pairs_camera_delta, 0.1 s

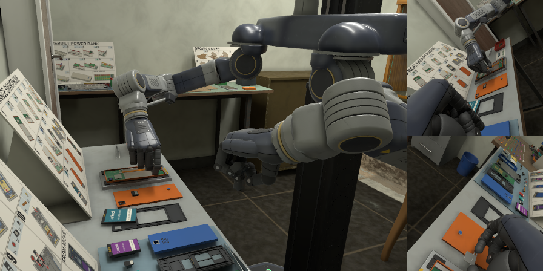R -132 95 834, 0 95 31, 42 28 -86, 9, tips 18 30 107, 18 63 108, 7 44 65, -10 42 58, -22 41 53. L 58 82 552, -26 81 52, 61 55 -56, 0, tips 21 -44 80, 17 -48 124, 6 -44 75, -10 -40 66, -22 -39 60. Base. Camera 380, 3 -95 -30

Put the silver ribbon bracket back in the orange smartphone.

R: position x=-7 y=-12 z=+42 rotation rx=+0.1 ry=+2.8 rz=+1.1 grip=-9 thumb thumb_x=+0 thumb_y=+4 thumb_z=-2 index index_x=+0 index_y=-5 index_z=-2 middle middle_x=+0 middle_y=+0 middle_z=+1 ring ring_x=+0 ring_y=-1 ring_z=+0 little little_x=+0 little_y=+0 little_z=+1 | L: position x=+0 y=+0 z=+0 thumb thumb_x=+0 thumb_y=+0 thumb_z=+0 index index_x=+0 index_y=+0 index_z=+0 middle middle_x=+0 middle_y=+0 middle_z=+0 ring ring_x=+0 ring_y=+1 ring_z=+1 little little_x=+0 little_y=+1 little_z=+1 | base forward=+0 left=+0 turn_left=+0.0
